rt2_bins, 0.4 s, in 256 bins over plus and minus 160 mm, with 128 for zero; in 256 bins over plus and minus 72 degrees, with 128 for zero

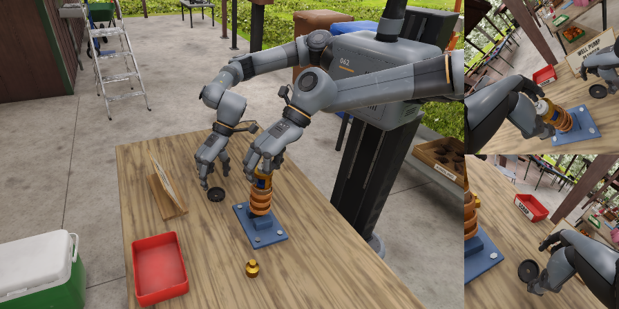R 630 -61 68, -3 10 -99, 99 13 -2, 45, tips 17 4 124, 27 88 125, 6 44 75, -13 41 66. L 582 104 191, 0 -3 -100, -100 -2 0, 62, tips 17 -7 124, 27 -86 125, 6 -86 125, -13 -41 64. Base. Camera 947 519 625, -45 -68 -58, -84 54 1

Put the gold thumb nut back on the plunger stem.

0 128 128 128 128 128 128 136 128 128 128 128 128 128 128 128 128 128 128 128 131 169 128 128 128 124 90 128 128 128 128 128 128 128 128 128 128 128 129 128 128 128
